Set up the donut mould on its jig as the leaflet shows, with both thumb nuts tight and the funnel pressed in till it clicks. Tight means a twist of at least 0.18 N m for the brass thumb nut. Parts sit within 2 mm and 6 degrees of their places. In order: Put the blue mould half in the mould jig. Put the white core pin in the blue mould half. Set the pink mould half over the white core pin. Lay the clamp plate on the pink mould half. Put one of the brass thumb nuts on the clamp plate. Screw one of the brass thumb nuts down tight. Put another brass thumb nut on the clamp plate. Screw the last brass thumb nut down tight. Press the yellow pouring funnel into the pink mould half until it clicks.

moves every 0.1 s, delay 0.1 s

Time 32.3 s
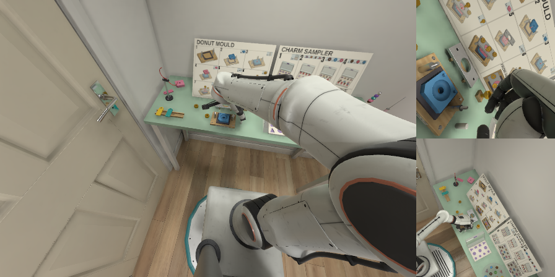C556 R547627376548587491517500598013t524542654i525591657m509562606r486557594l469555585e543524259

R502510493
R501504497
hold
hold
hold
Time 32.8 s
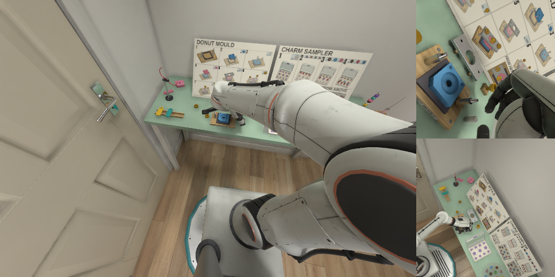C556 R547631374549587491519500598013t524542654i525591657m509562606r486557594l469555585e543524260

R501504499
R501508499
R502512499
R502512500500501500500
R501510500
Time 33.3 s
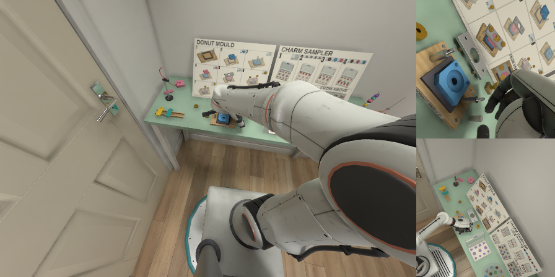C556 R548636374549587490520500598013t524542654i525591657m509562606r486557594l469555585e542524262

R500508499
R500505499
hold
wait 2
Rt500505500i500495500
hold
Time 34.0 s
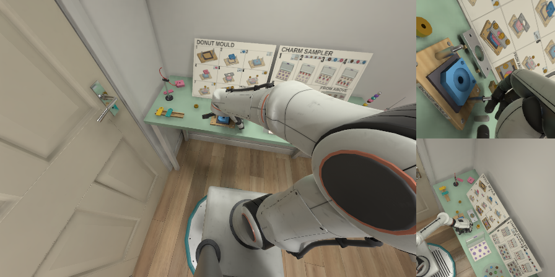C556 R548638374549587490520500598013t524542654i525591657m509562606r486557594l469555585e542524264

Ri500495500
Rt500502500i501495500
Rt500502500i501495500
Rt500502500i501495500
Rt500503500i500495500
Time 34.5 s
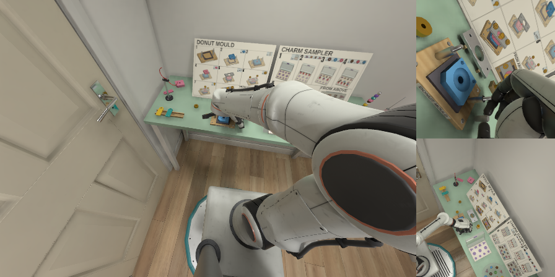C556 R548638374549587490520500598003t524548654i526583657m509562606r486557594l469555585e542524264

Rt500504500i500495500
Rt500499500i500499499
Rt500501499i500498498m500500499r500500499l501500499
Rt501504498i501496497m500500496r500500496l501500496
Rt501505498i501495498m500499495
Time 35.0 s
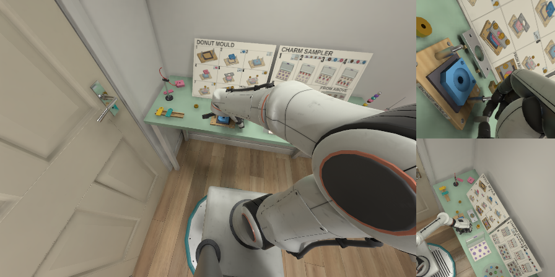C556 R548638374549587490520500598000t524549654i526580656m509562605r486557593l470555584e542524264

R501496499m500500495r500500496l501501496
R501491499t501505498i501495498m500500495r500500496l501501496
R500485495i501495498m500500495r500500496
R498481487500499500500m500500496r500501496l500501497
R490477485500497500500m500500496r500501496l500501497
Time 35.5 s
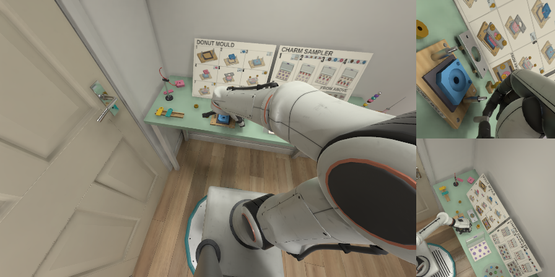C556 R547633372549587490520500598000t525550654i526579657m509562596r486557586l470557578e544524258

R477475492499493500500m500500496r500501496l500501497
R467478504499490499500m500500496r499501497l500501497
R462486518499488499500
R462497525499488500500m500502498r499502498l500501498
R468506523499489501500
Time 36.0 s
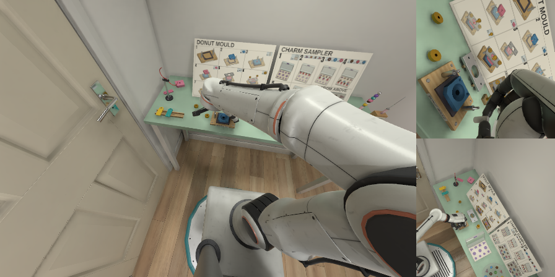C556 R532623375551586499503500600000t525550654i526579657m509562591r486558581l469558573e544524258

R478511516500492501500
R490513507m500501499r500502499
R498511502
R500505500501499501500
hold
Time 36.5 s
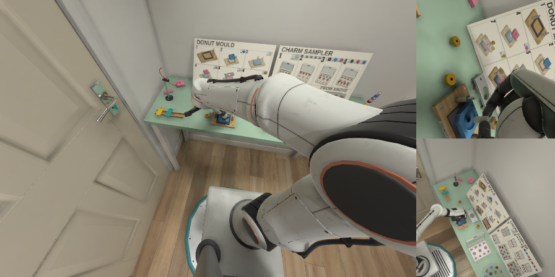C556 R524629380551586502494501600000t525550654i526579657m509564589r486561580l469559572e541524264

hold
R501500500500500501500
hold
hold
R501501499502500500500
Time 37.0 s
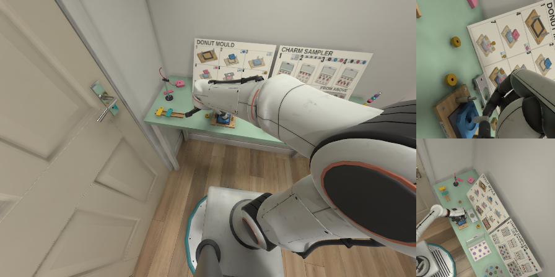C556 R524629381550587503493500600000t525550654i526579657m509564589r486561579l469559572e541524263

R501503498504500500500
R501505498504500500500
R501504499504500500500
R501503499
R500502499
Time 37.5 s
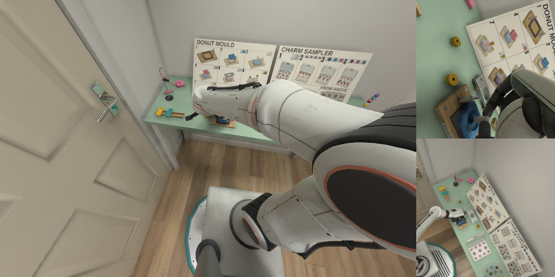C556 R524631380550586508494494600000t525550654i526579657m509564589r486561579l469559572e542524263

R500503500
R501504500
R501505499
R501505499
R501505499
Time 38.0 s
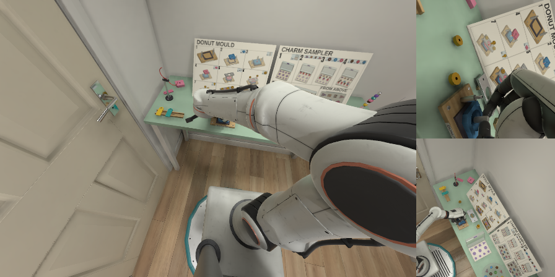C556 R524633380550586508494494600000t525550654i526579657m509564589r486561579l469559572e541524264

R501504500
hold
hold
R500500499
hold
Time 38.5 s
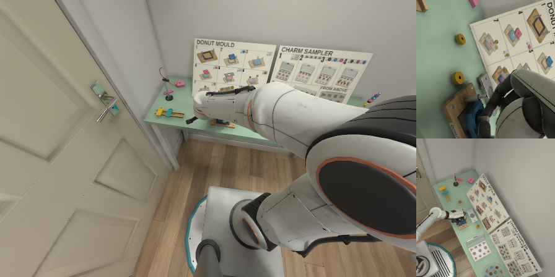C556 R524635381550586508493494600000t525550654i526579657m509564589r486561579l469559572e540524265

Rt500504499i500496498
R501499499t500501499i500499499
R501498499t500499500i500501500
R501498500t500499500i500501500
R501498500t500498500i500502500
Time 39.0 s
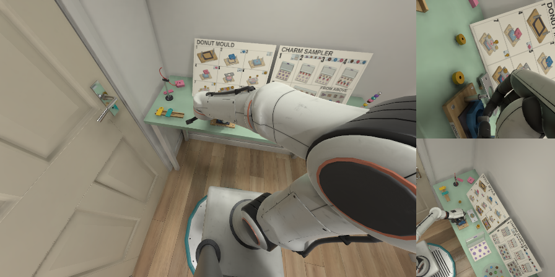C556 R524635380550586509493494600002t524549654i526580657m509564589r486561579l469559572e541524264

R501498500t500497500i500502500
R501496499t500494500i499507500m500499502r500499502l500499502
R501491499t500494500i499509499m500499508
R500486500t500497501i499506500m500499508r500497508l501497507
R500485500m499500509r500498506l501498505
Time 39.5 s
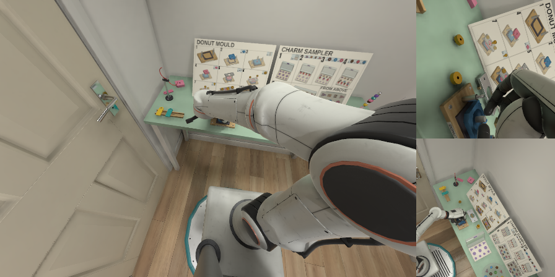C556 R524632380550586509494494600012t524543654i525589656m509563595r486560582l469558574e542524263

R501486499t500501500m499499508
R501491499m500500503r500500503l501500502
Rm500500503l501500502
Rm500500503r500500503l500500502
Rr500500503l500500502
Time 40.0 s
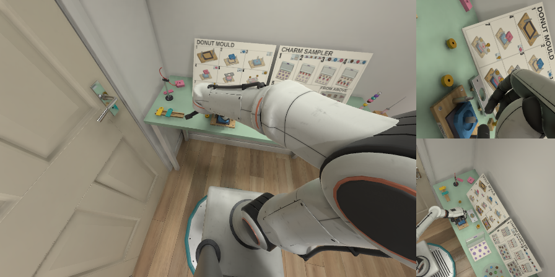C556 R524627380550586508493494600011t524543654i525590657m509562603r486558589l470556580e542524261

Ri500501500l500500502
Rt500496506i498506507
Rt500480518i496524519r500500501
Rt501460522i496544519l501500501
Rt499454513i498542509r500499502
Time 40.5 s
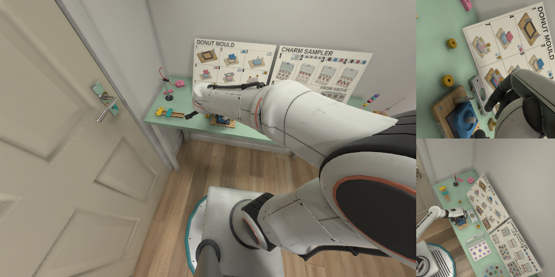C556 R524627380550586508493494600048t524521674i520619677m509562605r486558592l469556583e542524261

Rt498465502i501524501l501500502
Rt497482498i501513498
Rt498492498
R501499500
hold
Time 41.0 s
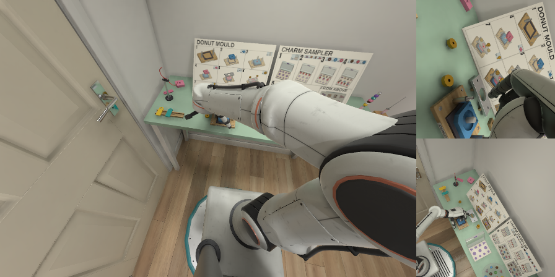C556 R524627380550586508493494600098t521485675i521647677m509562605r486557594l470556585e542524261

hold
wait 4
R500498500t500503501i500499500
R500493500t500512502i500494502
R499485502499499500500t500517501i500489501
R494477510494496499500t500514501i500491500
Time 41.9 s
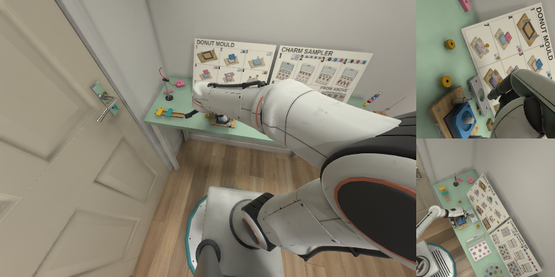C556 R524624381550586508493494600083t521496677i521638679m509562605r486557594l470556585e543524260

R488472517490494498500t500510500i500491499
R483471523487492498500t500511500i500491500
R480471525485491498500t500511500i500489500
R478474526485489499500t500511500i500489500
R477478526487488501500t500509500i500490500
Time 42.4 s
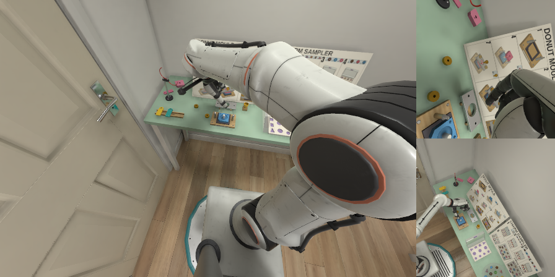C556 R514609392553585495477520595056t521514677i521621678m509562605r486557594l470556585e536525274

R477481526488487502500t500499500i501500500
R477485525489486503500t500503500i500496500m500500498r500500498l500500498
R475488525490485504500t500502500i500496500m500500501r500500499l500499500
R474490526491485505500m500500501
R473492527492485506500t500502500m500500501r500500501l500500501
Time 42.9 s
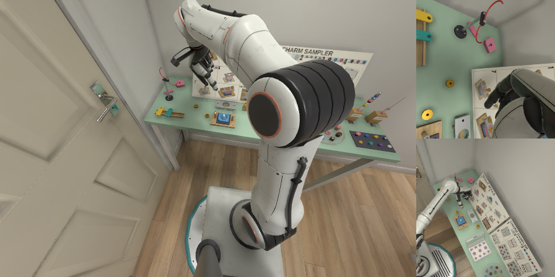C556 R499602406550586491451537579048t521519677i521614678m509562606r486557593l470555584e528532294

R473495527494485507500t500506499i500494499m500500497r500501498l500501498
R473498526496484507500t500501500i500498500m500499500r500500501l501500500
R473499526497484507500i500501500m500500501r500500501l501500501
R473501526498484508500
R474503525500484508500
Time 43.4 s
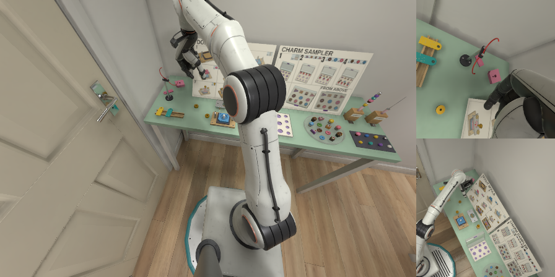C556 R483601422541591497425535556045t521521677i521612678m509562606r486557594l470555585e522546314

R475505525502484508500
R476506524503484508500
R477508523504484508500
R479509521506484508500
R480509520507484508500
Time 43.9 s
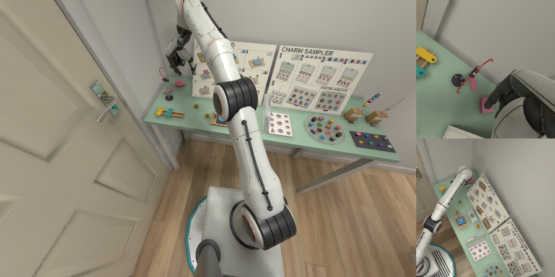C556 R468605435526596513407521531046t521521677i521613678m509562606r486557594l470556585e518562328

R482509520508485507500
R483510519509486507500
R484510517509486507500
R485510516510486506500
R485512516511486506500
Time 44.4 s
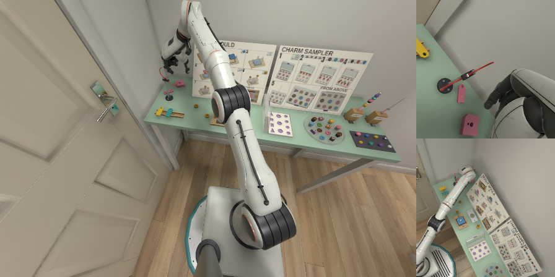C556 R457610446508594533400507505046t521521677i521613678m509562606r486557594l470556585e518570333

R487513514511486506500
R490515514511486506500
R495520514510486505500
R501525512510486504500
R507530510508489503500
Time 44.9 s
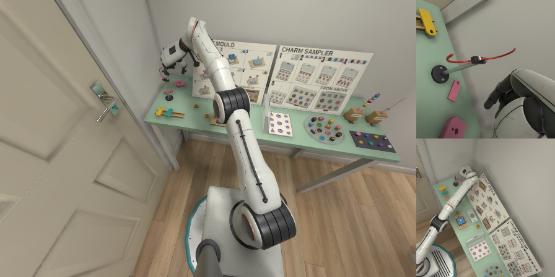C556 R451620455488586550402500478046t521521677i521613678m509562606r486557594l470556585e520574336

R511528507506492502500
R511523504504495501500
R509515501502497500500
R505506499
hold
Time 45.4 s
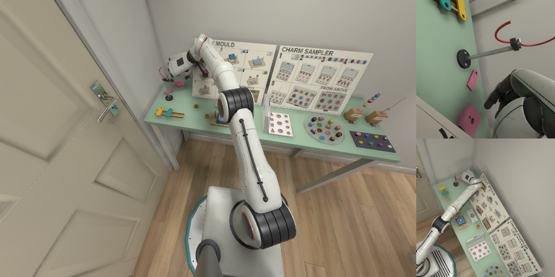C556 R455631458482582554405500469046t521521677i521613678m509562606r486557594l470556585e523575337

hold
hold
hold
R501498498
hold
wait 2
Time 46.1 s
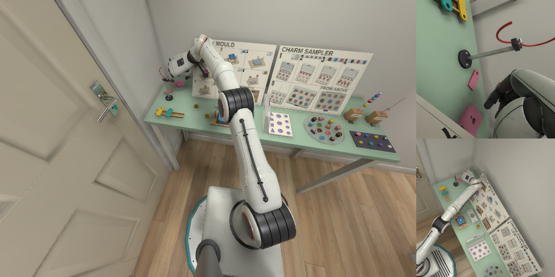C556 R455631458482582554405500469046t521521677i521613678m509562606r486557594l470556585e523574337

R501502496
R501506494
R501509492501500500500
R501510492
R502508492
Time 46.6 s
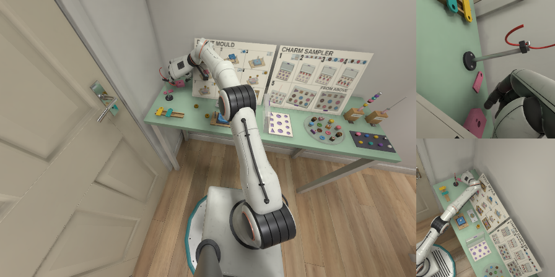C556 R455635455482582555405500470046t521521677i521613678m509562606r486557594l470556585e523570335

R502507493
hold
hold
hold
Rt500506500i500495500
hold
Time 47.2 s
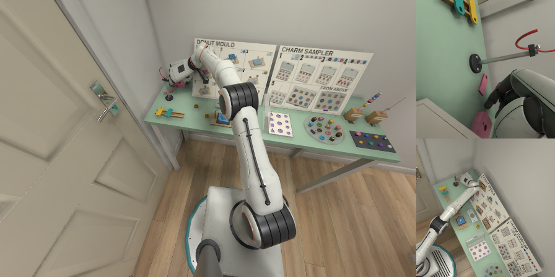C556 R455637454482582555405500470045t521521677i521613678m509562606r486557594l470556585e524568334

Rt500506500i500495500
Rt500505500i500495500
Rt500504500i500495500
Rt500505500i500495500
Rt500501500i500499500
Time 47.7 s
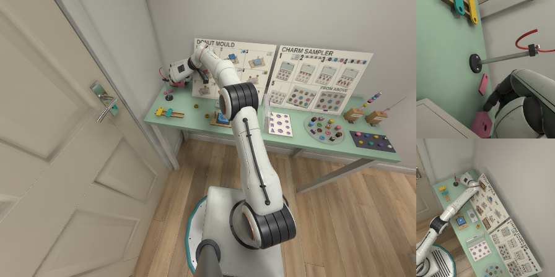C556 R455637454483582555405500470032t521530677i522604678m509562606r486557594l470556585e524568334

Rt500506499i500494499m500500499r500500499l500500499
Rt501513497i501487497m500499495r500500496l500500496
Rt501518496i502482496l501500496
R501496499m500500495r500500496l501501496
R501491499t501518497i502483497m500500495r500500496l501501496
R500484499r500500496
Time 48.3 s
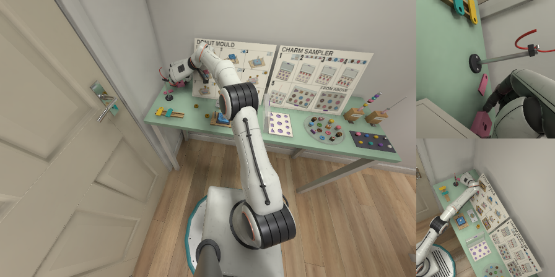C556 R455635454482582555405500470030t522531677i522603678m509562598r486557588l470556579e524568333

R499477499499501500500m500500496r500501496l500501497
R497470498498501500500m500500496r500501496l500501497
R497463499498502500500t501517496m500500496r499501496l500501497
R499460498498502500500m500501496r499501496l500501497
R502459495498502501500
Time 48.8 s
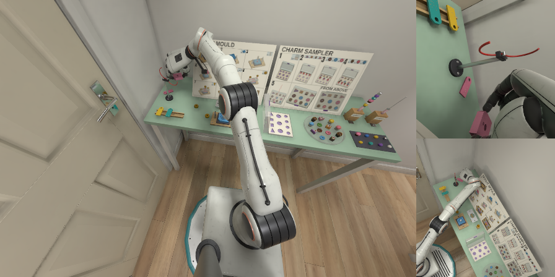C556 R454619453484583553404499472030t522532676i522603678m509562592r486558582l470558574e523568333

R507460490498503501500i502482497m500502498r500502498l500501498
R512460486498503501500
R517462481499504502500
R523468475499505502500m500501499r499502499
R527473470499505501500
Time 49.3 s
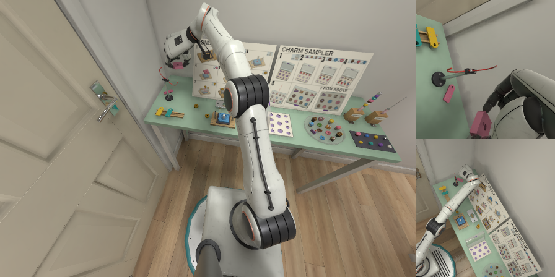C556 R461599445485584552402496479031t522532676i522603678m509564590r486560580l469559572e528553323

R531478467499506501500
R532483464499506501500
R534486463500506500500
R534490461500506499500
R533495461500506499500
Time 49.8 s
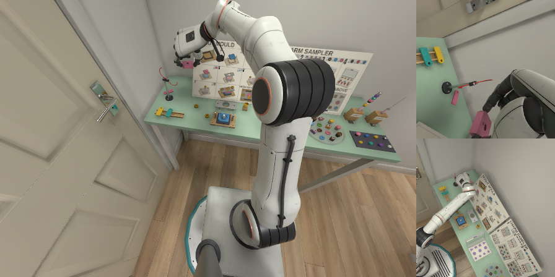C556 R479590426490583554401494490031t522532676i522603678m509565589r485561579l469559572e536533297

R532501460500506498500
R531507460500506497500
R530513460500507497500
R529518462500507497500
R528522463500506497500
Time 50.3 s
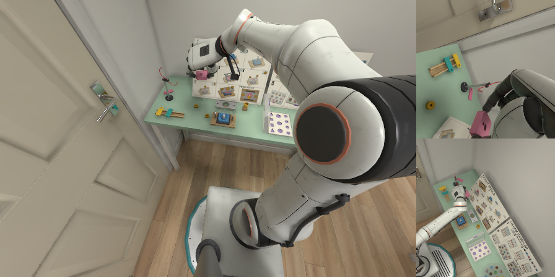C556 R496596405499582557400497503031t522532676i522603678m509565589r485561579l469559572e542525270

R526526464500505497500
R526528465500506498500
R527527465499506498500
R528525465499506499500
R528524465499506499500
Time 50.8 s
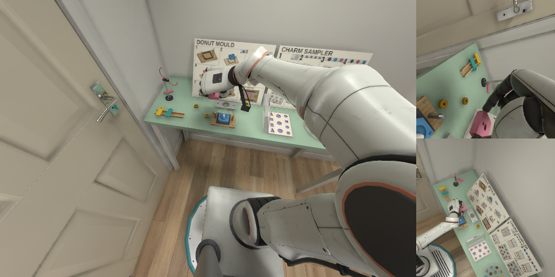C556 R511610386507581558401499514031t522532676i522603678m509565589r485561579l469559572e543525250

R525523468499505499500
R520523475499504499500
R514522483499503499500
R507518492
R503511498
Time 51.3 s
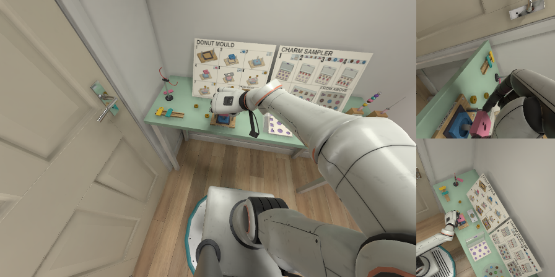C556 R520622374511581557402499520031t522532676i522603678m509565589r485561579l469559572e542526240

R501505500
hold
hold
hold
hold
hold
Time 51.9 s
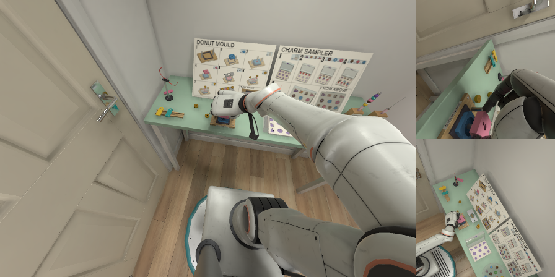C556 R520623374512582557402500520031t522532676i522603678m509565589r485561579l469559572e542526241

R500500500
R500500501
hold
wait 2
R501502499503500500500
R502505499505499500500
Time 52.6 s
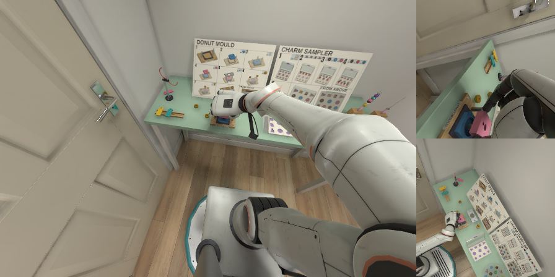C556 R520623374511581557402500520031t522532676i522603678m509565589r485561579l469559572e542526241

R502504499
R502502499501500500500
hold
R500501499
R500502500
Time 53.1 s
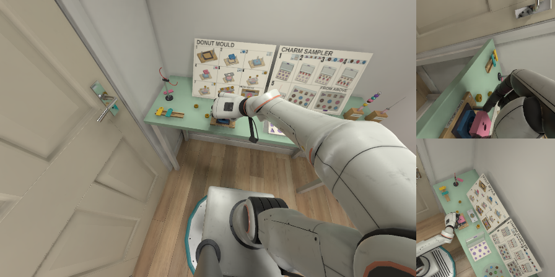C556 R520625374511579560402499520031t522532676i522603678m509565589r485561579l469559572e542526240

R501503500
R501504500
R500505499
R500505499
R501505500
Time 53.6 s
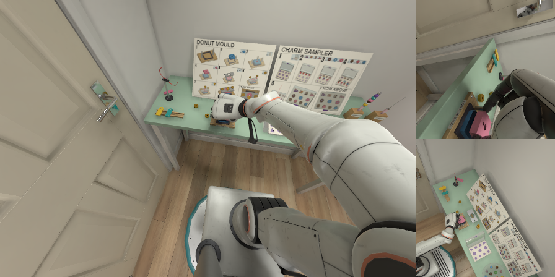C556 R520628374511579560402499520031t522532676i522603678m509565589r485561579l469559572e542526242

R501505500
R500504500
hold
hold
R501500499
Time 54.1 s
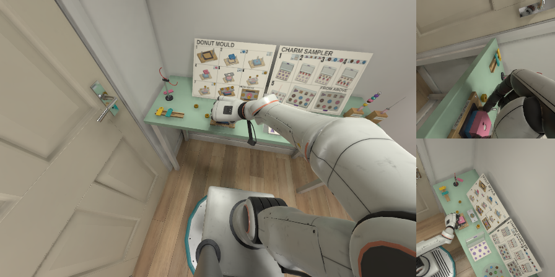C556 R520630374511579560402499520031t522532676i522603678m509565589r485561579l469559572e542526243

hold
hold
R500499500t501512498i501486497
R500498500t500504499i500495499
Rt500499500i500501500
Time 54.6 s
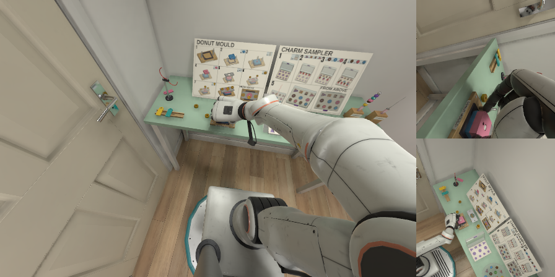C556 R520630374511579560402499520031t522531676i522603678m509565589r485561579l469559572e542526243

R501498500t500499500i500502500
R501498500t500499500i500502500
R500497500t500498500i500502500
R500492499t500494500i500505500m500499502r500499502l500499502
R501485500t500489500i500510500m500499508
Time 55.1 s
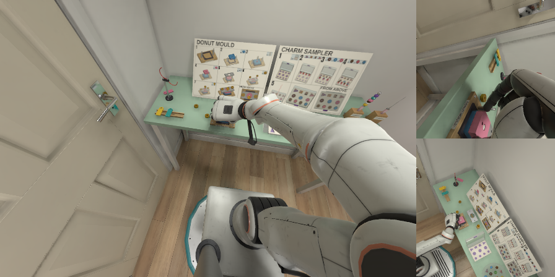C556 R520628374511579560402499520036t521528676i521607678m509564589r485561579l469559572e542526242

R503476506t500485500i500514500m500499508r500497508l501497507
R505474513499500500500t500483500i500516500m500500509r500498505l501499504
R510487524496500500500t500483500i500516500m500499507l502497505
R514504534494500500500t500483500i500516500m500499507r500498505l501498504
R513517537494500500500t500484500i500512500
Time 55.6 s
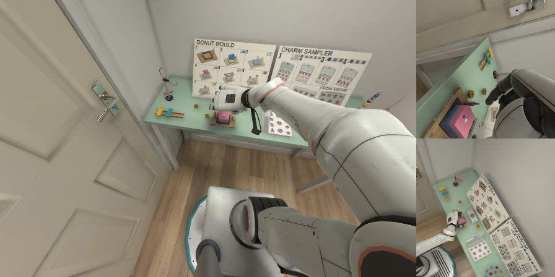C556 R523620382511581557402500520071t521504677i521630678m509562602r486558587l470555579e542525251

R509520534496500500500t500487500i500509500r500499504l501500503
R503517531i500506499r500500503
R499513526r500501502l500501502
R498509519r500501502
R499505513i500501500
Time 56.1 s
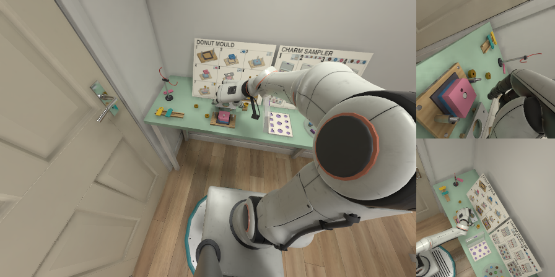C556 R526629398511585552402501519093t521488676i521644677m509562605r486557593l470555584e544525272

R499502506
hold
R500499499
hold
hold
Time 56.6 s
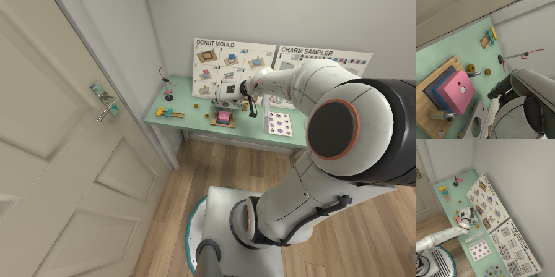C556 R526630401511584553402501519094t521488676i521644678m509562605r486557594l469555584e544525274

hold
R501502504
R502505508500501501500
R502509509
R502511508
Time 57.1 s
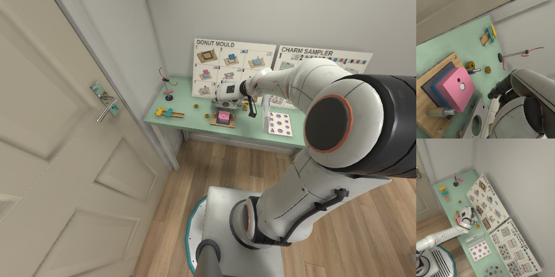C556 R526633404511584553402500520094t521488676i521644678m509562605r486557594l469555584e544526278

R502511505
R501508502
R500504499
hold
hold
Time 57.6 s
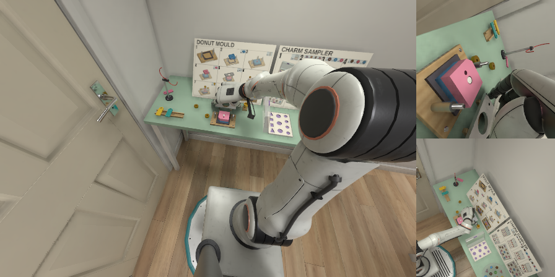C556 R526637406511584553402500520094t521488676i521644678m509562605r486557594l469555584e545527281

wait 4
R501499499
hold
hold
hold
Rt500505500i500494500
hold
Rt500505500i500495500
Rt500505500i500495500
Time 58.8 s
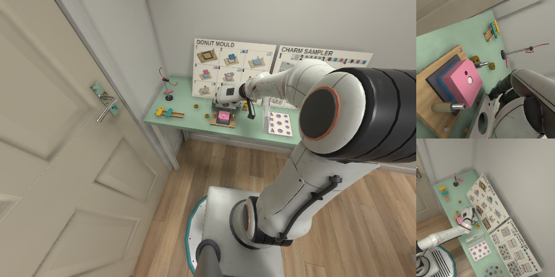C556 R526637406511584553402500520086t521493677i521638678m509562605r486557594l469555584e545527281

Rt500505500i500494500
Rt500505500i500499500
Rt500505501i500495501r500500499
Rt500513502i501486502m500500496r500501496l501501497
Rt500521502i501476502r500500496l501501496
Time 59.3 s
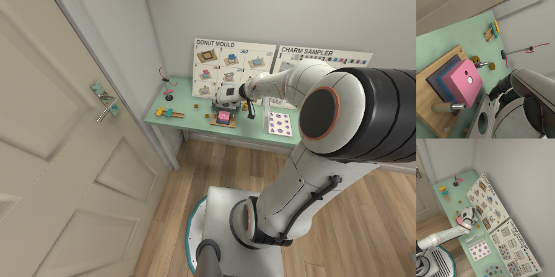C556 R526637406511584553402500520080t522498677i521635678m509562605r486557593l469555584e545527281

Rt500523502i501476502m500500495r500500496l501501496
Rt501524501i501475501m500500496r500500496l501501496
Ri501476501m500500496r500500496
R500498499m500500496r500501496l500501497
Rt500524501m500500496r500501496l500501497
